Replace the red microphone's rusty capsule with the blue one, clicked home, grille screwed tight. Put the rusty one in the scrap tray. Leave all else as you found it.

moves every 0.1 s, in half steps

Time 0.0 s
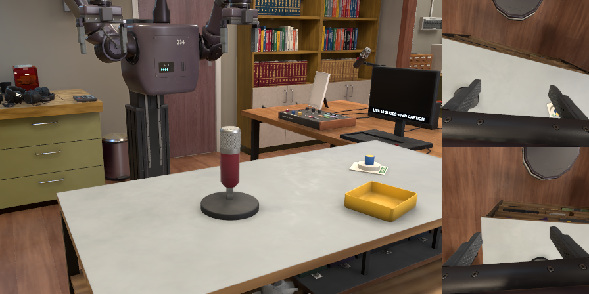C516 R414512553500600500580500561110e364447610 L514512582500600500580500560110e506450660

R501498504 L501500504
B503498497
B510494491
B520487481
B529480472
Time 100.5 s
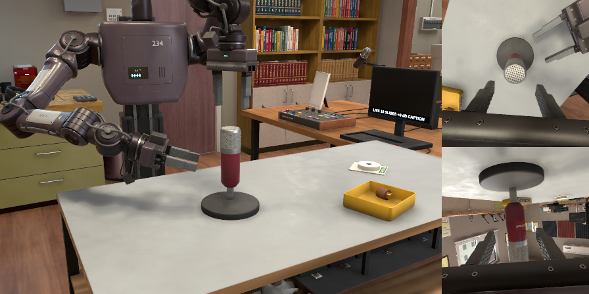C516 R486574485597526499501500600066e358556533 L506540486500600500421500561066e503469564

hold
hold
hold
hold
hold
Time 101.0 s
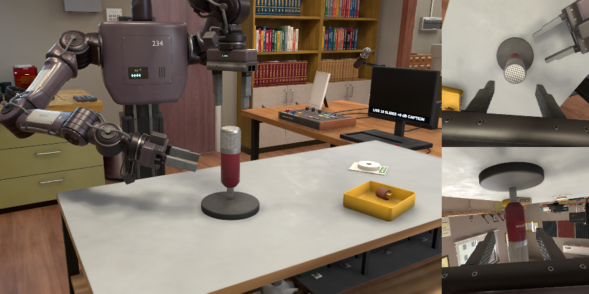C516 R486574485597526499501500600066e358556533 L506540486500600500421500561066e503469564

done
